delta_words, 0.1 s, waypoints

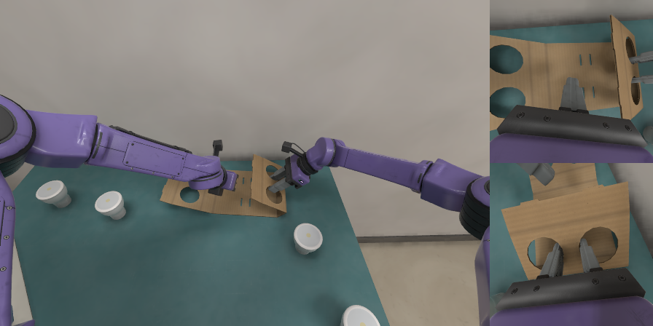R 96 585 449, -66 75 5, 7 0 100, 34. L -53 559 433, 19 84 50, 95 -4 -31, 0. Base. Camera 640, 0 73 68, 100 0 0

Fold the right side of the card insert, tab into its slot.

R down 2 tipaway 0 close 9 L right 9 up 22 near 21 tipaway 1 ccw 7 tipright 2 B501500500
